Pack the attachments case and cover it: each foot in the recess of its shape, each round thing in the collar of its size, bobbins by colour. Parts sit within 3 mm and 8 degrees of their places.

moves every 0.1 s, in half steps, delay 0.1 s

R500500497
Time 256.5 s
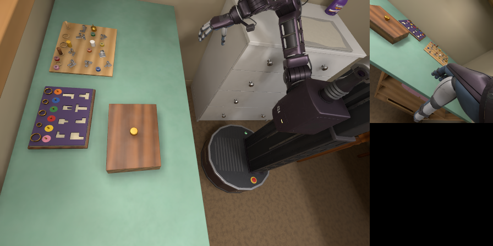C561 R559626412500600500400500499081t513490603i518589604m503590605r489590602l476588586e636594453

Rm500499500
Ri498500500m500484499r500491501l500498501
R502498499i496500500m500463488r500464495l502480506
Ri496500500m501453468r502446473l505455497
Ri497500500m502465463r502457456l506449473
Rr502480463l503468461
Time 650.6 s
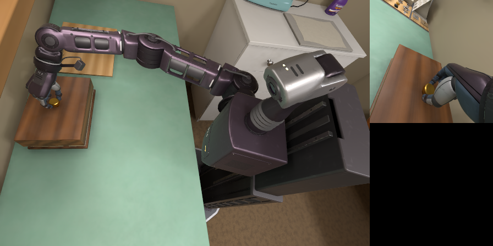C561 R428649330501600500459500409013t513521604i512556605m506538553r492535547l482535543e500611365

hold
hold
hold
hold
hold
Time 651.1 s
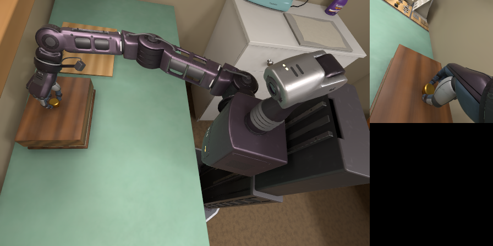C561 R428649330500600500459500409013t513521604i512556605m506538553r492535547l482535543e500611365

R506500498502500503500
R510502497504500505500
R510504497
R505502496501500502500
R502502496
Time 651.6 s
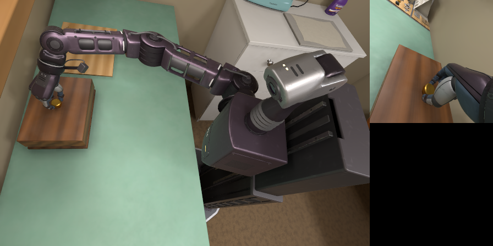C561 R430650330498600501459500409013t513521604i512556605m506538553r492535547l482535543e501612368

R502502496
R503502498
R502502499
hold
hold
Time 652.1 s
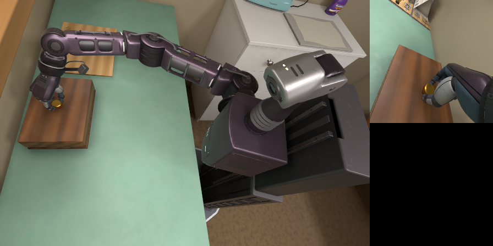C561 R429652330498600501459500409013t513521604i512556605m506538553r492535547l482535543e501613368

hold
hold
hold
R503502498
R503506498
R502508499
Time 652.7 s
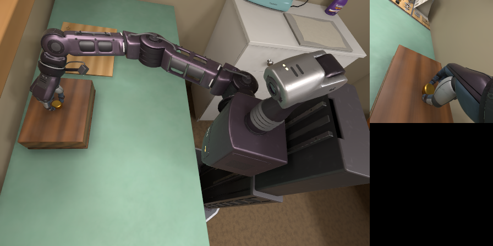C561 R430652330498600501459501409013t513521604i512556605m506538553r492535547l482535543e501613368

R502506499
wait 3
R502500496t500508498i501492498
R502502496t499500500i500499500
Rt500498500i500502500
Rt500496500i500504500
Rt501491500i500511500m500499502r500500501l500500501
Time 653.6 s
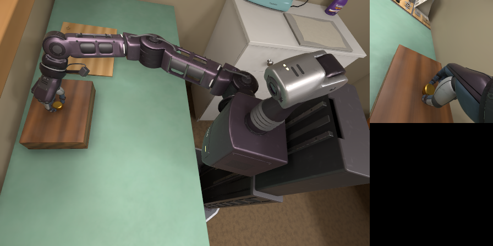C561 R430654330498600501459500409016t512519605i512557605m506538553r492535547l482535543e501614368

R502496499t500482500i500518500m500500505l500499503
R502480499t500486500m500500505r500499505l500499502
R502460499t500492500m500500505r500499504l501499504
R504438499i500502500m500499504l500500503
R510426497m500499504r500500502
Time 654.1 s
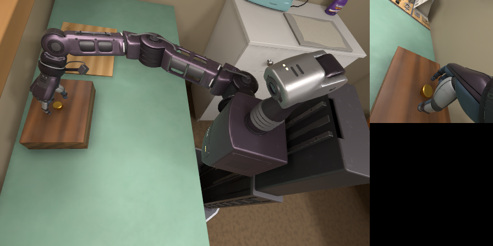C561 R430650330498600501459500409041t512503605i512575605m506537558r492534551l482534546e501613368

R524416500e511448522
R538416502r500500502l500500501e520442538
R555434504r500500503l501499502e531454556
R568458505e539476568
R567478503e539488563
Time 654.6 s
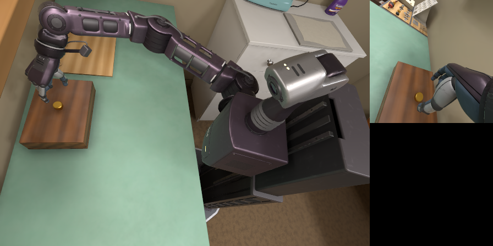C561 R436632330498600502459501409041t513503605i512575605m506536562r492534554l482533549e505601375

R554490503
R532498499
hold
hold
hold
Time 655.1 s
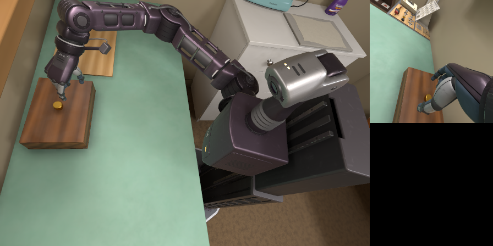C561 R447629331498600501459500409041t513503605i512575605m506536562r492534556l482533550e511599385

hold
hold
hold
hold
hold
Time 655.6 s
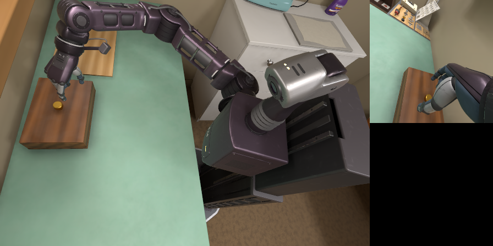C561 R447629331498600501459500409041t513503605i512575605m506536562r492534556l482533550e511600385

hold
hold
hold
hold
hold
